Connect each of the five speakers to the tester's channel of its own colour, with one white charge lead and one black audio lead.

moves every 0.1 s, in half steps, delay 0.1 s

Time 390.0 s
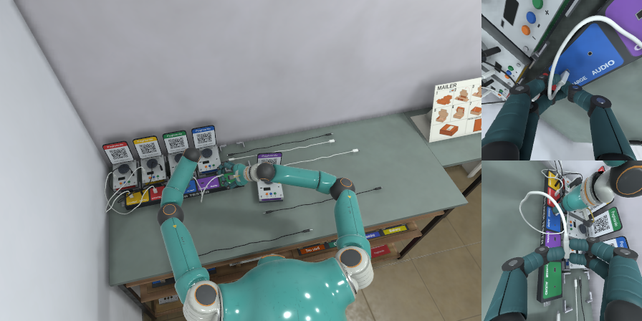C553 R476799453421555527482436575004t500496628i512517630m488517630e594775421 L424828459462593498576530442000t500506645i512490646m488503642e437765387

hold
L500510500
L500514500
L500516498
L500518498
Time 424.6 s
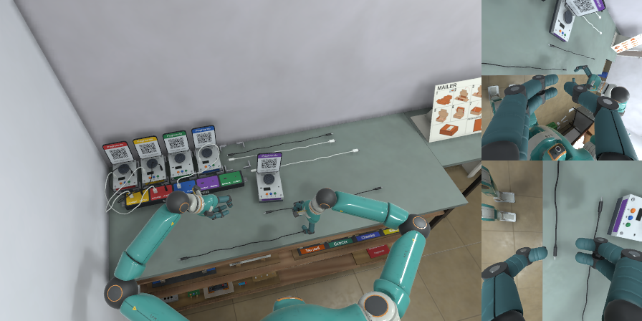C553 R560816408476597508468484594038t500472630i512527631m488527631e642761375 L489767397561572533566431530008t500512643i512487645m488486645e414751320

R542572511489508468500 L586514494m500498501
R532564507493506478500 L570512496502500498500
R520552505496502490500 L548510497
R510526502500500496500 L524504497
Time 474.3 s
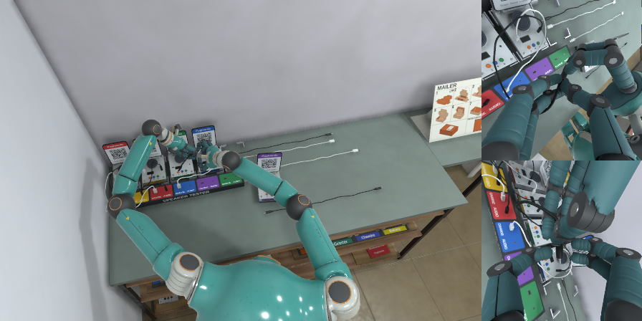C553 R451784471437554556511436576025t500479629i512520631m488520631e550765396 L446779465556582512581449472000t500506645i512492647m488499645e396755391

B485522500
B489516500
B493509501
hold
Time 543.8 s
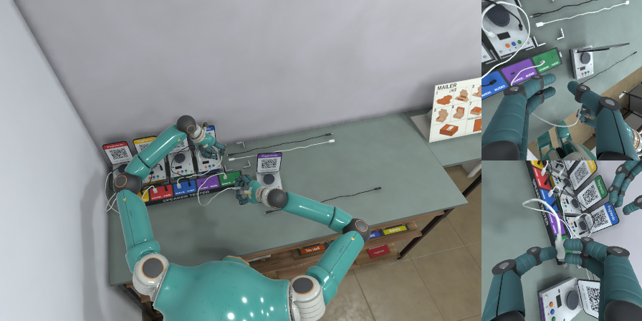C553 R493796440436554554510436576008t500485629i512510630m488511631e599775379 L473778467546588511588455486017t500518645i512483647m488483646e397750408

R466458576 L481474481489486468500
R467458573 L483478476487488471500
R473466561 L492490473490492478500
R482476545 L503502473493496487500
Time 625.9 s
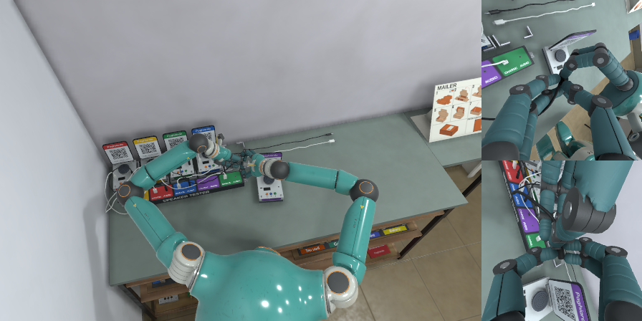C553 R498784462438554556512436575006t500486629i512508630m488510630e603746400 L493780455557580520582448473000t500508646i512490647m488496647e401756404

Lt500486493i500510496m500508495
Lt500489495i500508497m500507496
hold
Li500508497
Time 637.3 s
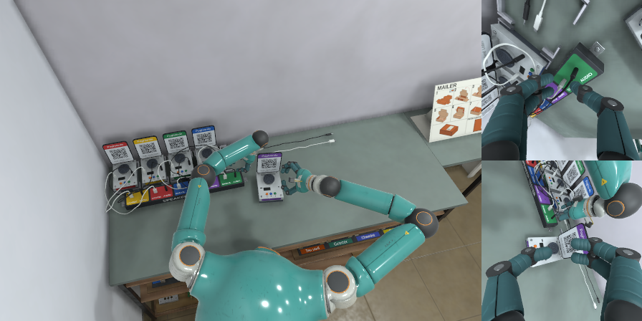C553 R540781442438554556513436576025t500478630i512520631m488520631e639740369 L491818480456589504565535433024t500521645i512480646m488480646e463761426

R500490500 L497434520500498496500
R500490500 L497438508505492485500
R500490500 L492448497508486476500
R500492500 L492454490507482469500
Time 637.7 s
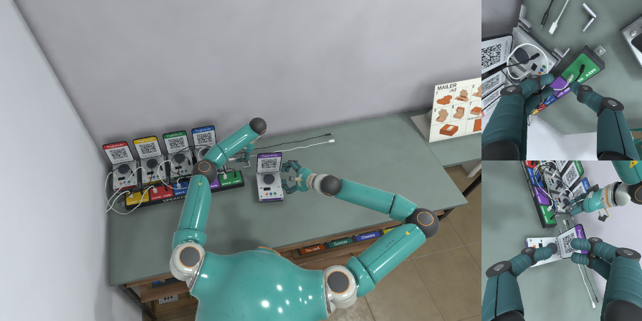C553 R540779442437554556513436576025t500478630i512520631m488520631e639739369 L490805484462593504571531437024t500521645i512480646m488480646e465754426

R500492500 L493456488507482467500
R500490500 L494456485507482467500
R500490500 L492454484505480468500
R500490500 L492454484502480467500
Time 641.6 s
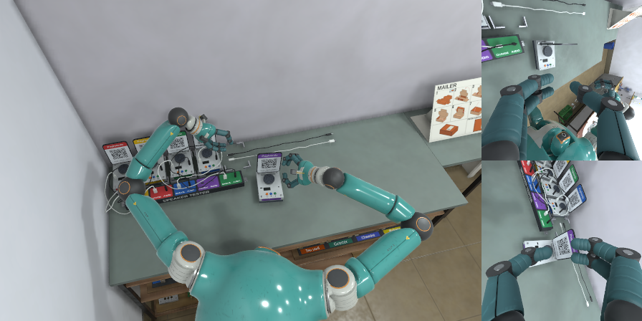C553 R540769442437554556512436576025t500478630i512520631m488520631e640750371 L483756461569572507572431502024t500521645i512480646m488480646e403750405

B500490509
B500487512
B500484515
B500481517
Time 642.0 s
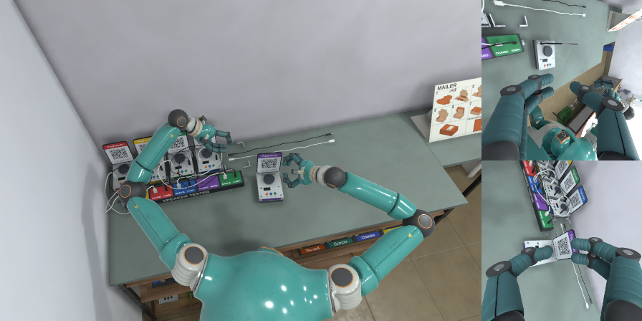C553 R541769442436554554510436576025t500478630i512520631m488520631e642750374 L483756459569572509572431503024t500521645i512480646m488480646e405750401

B500479519
B500477521
B500475524
B501473526
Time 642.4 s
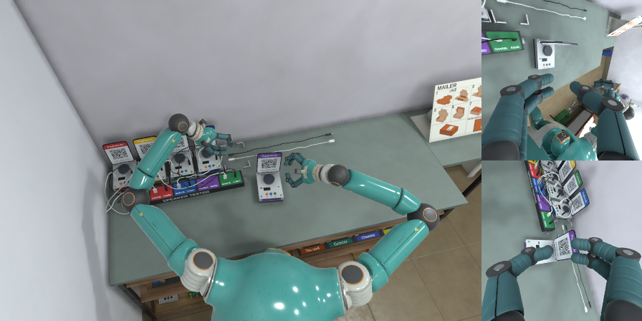C553 R543769442433554550505436577025t500478630i512520631m488520631e648750380 L484756456568572513572431508024t500521645i512480646m488480646e410750393

B501471528
B501469529
B500467531
B500466532
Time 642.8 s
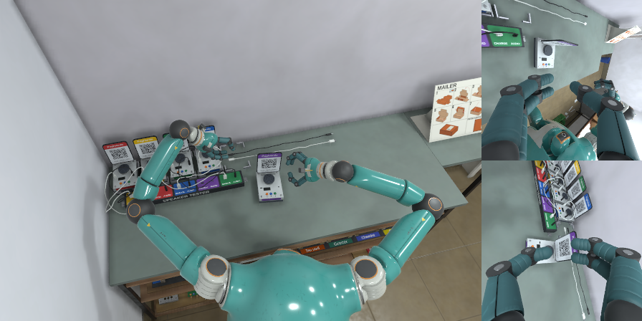C553 R545769443428554543498436577025t500478630i512520631m488520631e657750393 L486756451567572520570431515024t500521645i512480646m488480646e418750380

B501465534
B501463535
B501462535
B501462536
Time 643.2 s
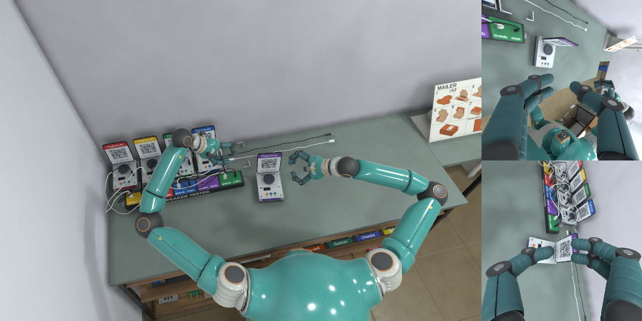C553 R547769444424554536491436576025t500478630i512520631m488520631e662750403 L487756446565572526569431521024t500521645i512480646m488480646e426750371

B501461537
B501461537
B501461537
B501461536
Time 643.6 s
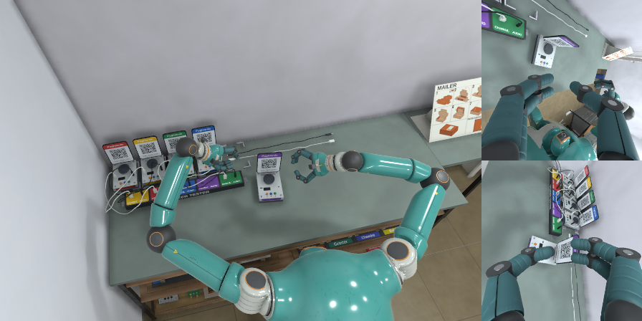C553 R550769445421554528482436575025t500478630i512520631m488520631e669750417 L490756441561572533566431529024t500521645i512480646m488480646e438750359

B501461536
B501462536
B501463536
B501464535
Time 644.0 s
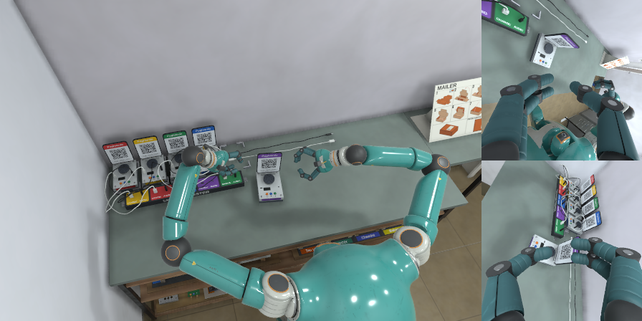C553 R553769447418554519474436572025t500478630i512520631m488520631e674750432 L494756436557572540563431536024t500521645i512480646m488480646e451750348

B501465533
B500466531
B500468530
B500469529
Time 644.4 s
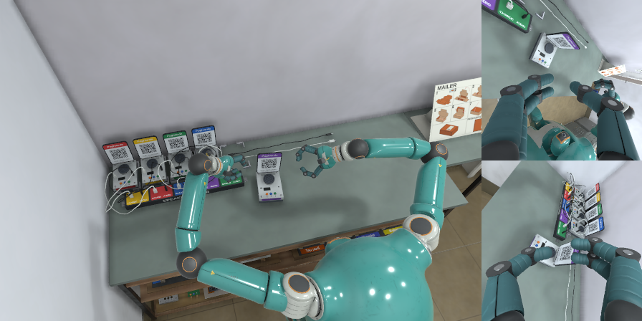C553 R555769448417554510467436569025t500478630i512520631m488520631e677750446 L498756432553572545558431542024t500521645i512480646m488480646e464750340

B501471527
B501473525
B500476523
B500478521
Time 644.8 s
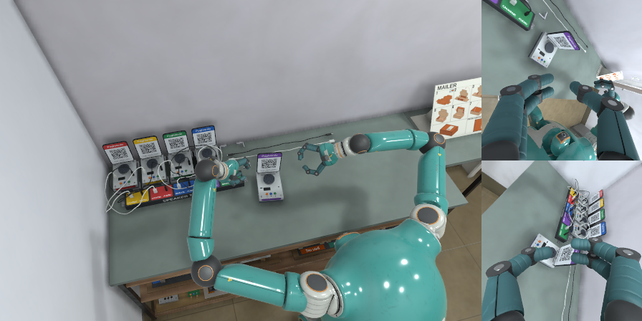C553 R557769450416554503461436566025t500478630i512520631m488520631e679750458 L501756428549572550555431547024t500521645i512480646m488480646e475750334

B500481519
B500483516
B500485514
B500488511
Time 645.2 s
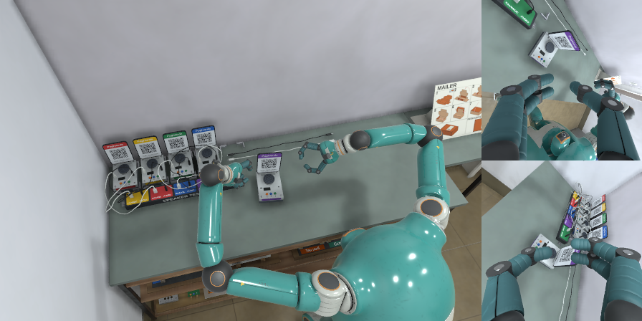C553 R558769451416554498457436564025t500478630i512520631m488520631e679750466 L504756426546572552552431550024t500521645i512480646m488480646e483750330

B500491509
B500494506
hold
hold
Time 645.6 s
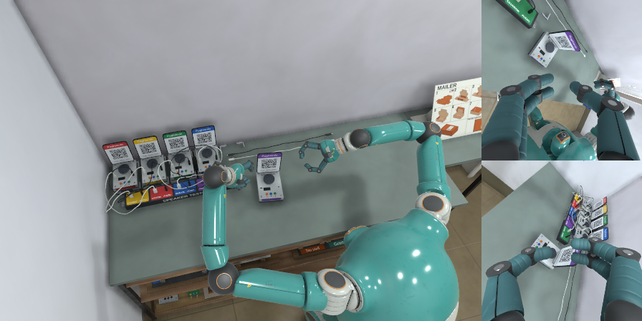C553 R559769451416554496455436562025t500478630i512520631m488520631e679750470 L505756425544572554550431551024t500521645i512480646m488480646e487750329

hold
hold
hold
R514512519 L509502504
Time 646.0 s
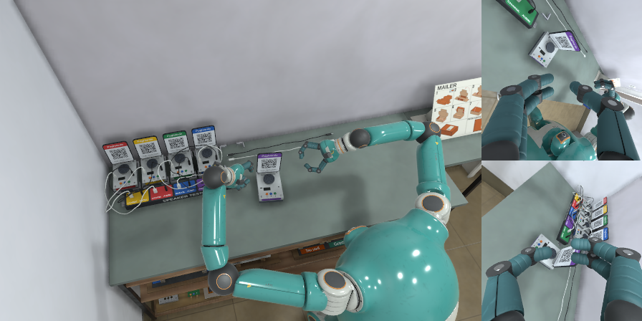C553 R558769451416554496455436562025t500478630i512520631m488520631e679750470 L504756425544572554550431551024t500521645i512480646m488480646e487750329

R528526541 L519506506
R539538561497504492500 L530510511
R548546571494508484500 L536512513
R551548574494512478500 L536512511
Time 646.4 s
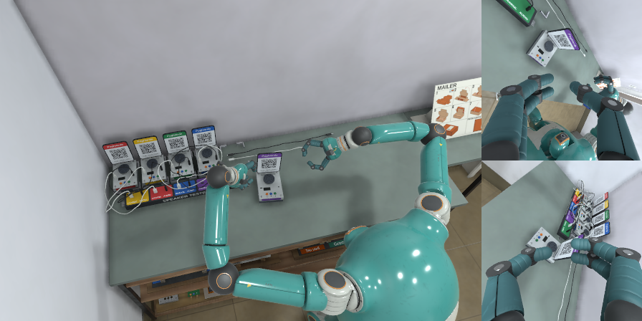C553 R564774459417556496455437563025t500478630i512520631m488520631e686751469 L508757426544572554551431551024t500521645i512480646m488480646e487750330

R549548573493514475500t500497500i500504500m500504500 L536512511t500497500i500503500m500503500
R548548575494516473500t500494500i500507500m500507500 L536512513t500496499i500503499m500503499
R548550575494516473500m500506500 L538512514t500498500i500503500m500502500
R548548575494516473500 L538512514t500495498i500504499m500504499
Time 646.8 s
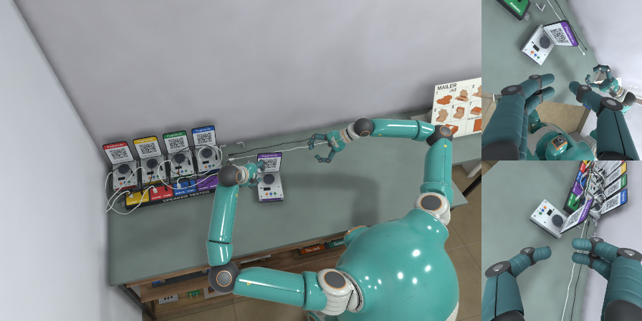C553 R575785476428570501452449571030t500476630i512523631m488523631e691752467 L516760429544572553550431552020t500519645i512481646m488482646e487752332

R549548573496518474500e500498500 L536512511t500488495i500509497m500509497
R549550573496518474500e495498502 L536512511t500498500i500501500m500501500
R548548575498518475500e489502504 L536512513t500494499i500505499m500505499
R546550574498518475500e484506506 L536512513t500507503i500496502m500495502
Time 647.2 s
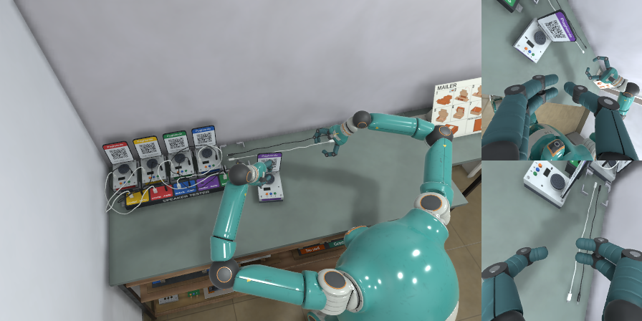C553 R586796493443582506453462579038t500472630i512527631m488527631e690752468 L525763432544572553550431552006t500511642i512488645m488488644e487753334

R546550574498520475500 L536510511
R547552573500520476500 L536512511t500506502
R547550573500520476500 L538510514
R545552572500520476500 L538512514
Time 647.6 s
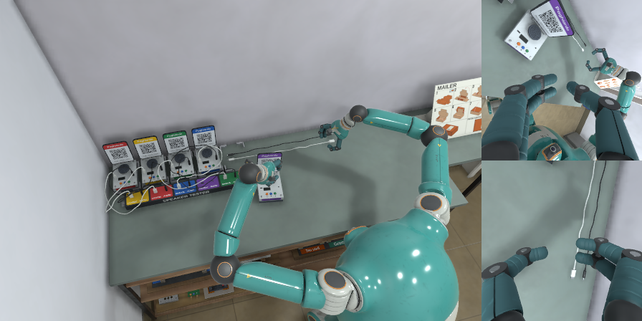C553 R597808509461591511459472587038t500472630i512527631m488527631e686754469 L533766435544572553550431552015t500517645i512484646m488484646e487753338

R545554572501520477500 L536514511i500499500
R545556572503520477500 L536512511
R545556572503520477500 L536512513
R544558569503520477500 L536512513
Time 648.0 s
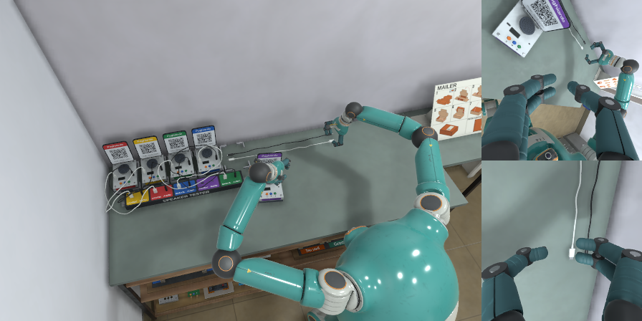C553 R608820525479597515468479592038t500472630i512527631m488527631e679759471 L541768438544572553550431552017t500518645i512483646m488483646e488754343

R539560565504518480500 L536510513e505496518
R531554548504510486500 L529508508502502501500
R520542530 L522508505
R509526515 L510504502500500500500
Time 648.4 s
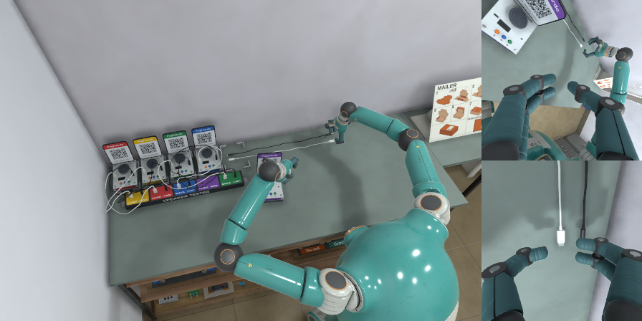C553 R617832539495598518476481595038t500472630i512527631m488527631e668765472 L548771440544572553551431551017t500518645i512483646m488483646e490754347

L502500501
hold
hold
hold
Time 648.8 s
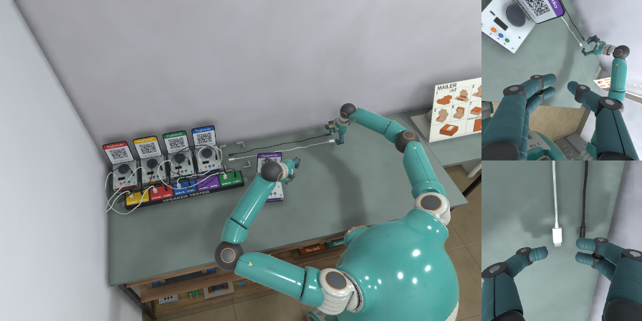C553 R618836541495598519476481595038t500472630i512527631m488527631e667767472 L550771440544572553551431551017t500518645i512483646m488483646e490754348

hold
R494522499500504500500t500506500i500495500m500495500
R490544498500506500500
R492544499i500495500m500495500
R497530501t500500499i500500499m500500499
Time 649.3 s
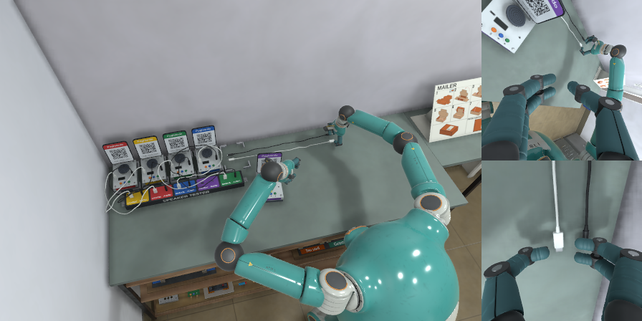C553 R617841541496598519479481596031t500476630i512524631m488524631e665769472 L550771440544572553551431551017t500518645i512483646m488483646e490754348

R498520499t500501499i500499499m500499499
R501516498t500497500i500499500m500499500
R500514500t500499500i500497500m500498500
Rt500501500i500496499m500496499
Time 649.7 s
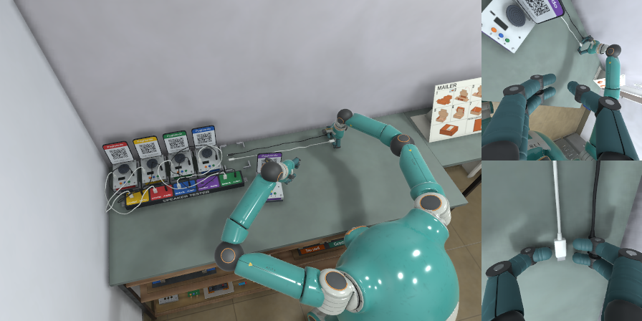C553 R617844541496598519479481596027t500478628i512523630m488522630e663771472 L550771440544572553551431551017t500518645i512483646m488483646e490754348

R500512500t500503500i500495499m500495499
Rm500495499 L501500503
Rt500503500i500497499
R499508502t500499502i500502501m500503501
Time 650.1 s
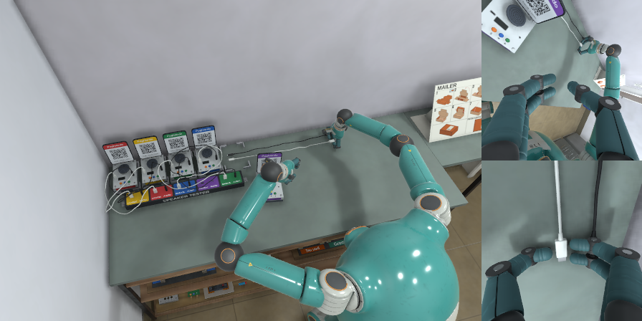C553 R617845540496598518479482596022t500479627i512518629m488518629e663772472 L550771440544572553551431551017t500518645i512483646m488483646e490754348

Rt500502502i500498501m500498501
Rt500504502i500497501m500497501
Ri500496501m500496501
Rt500504502i500496501m500496501
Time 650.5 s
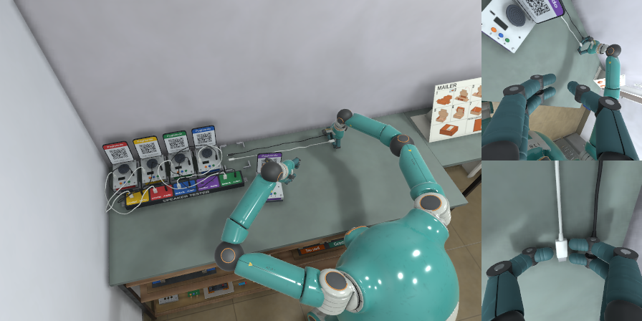C553 R617845540496598518479482596019t500481628i512517630m488516630e663772472 L550771440544572553551431551017t500518645i512483646m488483646e490754348

R501506503t500503501i500495500m500495500
Rt500503501i500498500m500495500
Rt500499500i500499499m500499499
R501508503t500501499i500498498m500498498
Rt500503498i500496497m500497497
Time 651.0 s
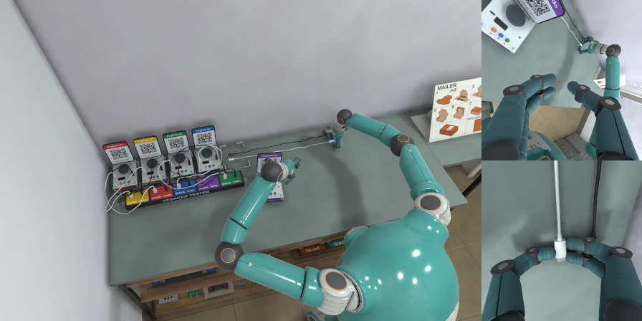C553 R617845541496598519479481596013t500483628i512514631m488513631e663772472 L550771440544572553551431551017t500518645i512483646m488483646e490754348

Ri500497498
Rt500504500i500496499m500496499
R502506501500500500500t500504499m500497499
hold
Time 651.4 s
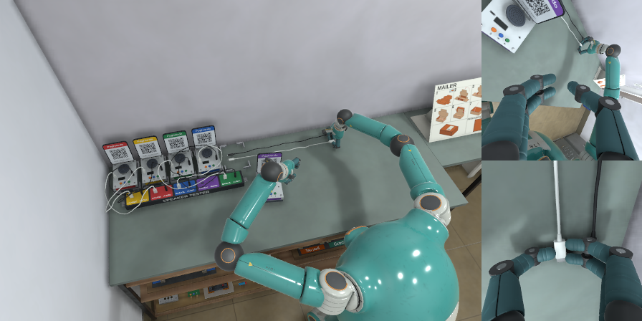C553 R617845541496598519479481596012t500483628i512513630m488512630e663772472 L550771440544572553551431551017t500518645i512483646m488483646e490754348

Rm500496499
hold
R500502500 L499500502
R488484493 L493498501
R475462483 L486494503
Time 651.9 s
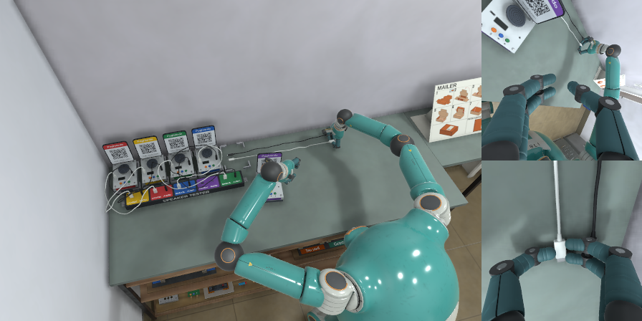C553 R617845540496598518479481596012t500483628i512513630m488512631e663772472 L549771441544572553551431551017t500518645i512483646m488483646e490754348

R457442468500496504500t500506498m500496498 L478490501
R444434454498492510500 L474488500
R440436448498488514500 L471490501
R439442445497484516500 L471490503
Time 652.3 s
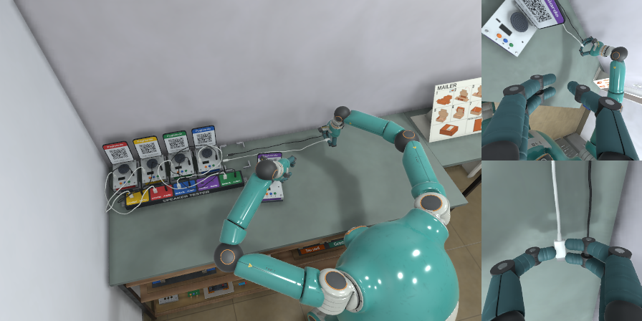C553 R606832532490598518476480595011t500484629i512512631m488512631e666766473 L544769441544572553551431551017t500518645i512483646m488483646e490754347

R438446443498482519500 L473490501
R436446442498482521500 L473490501
R435446439498484521500e509478500 L473490501
R437448440500484520500 L472490503
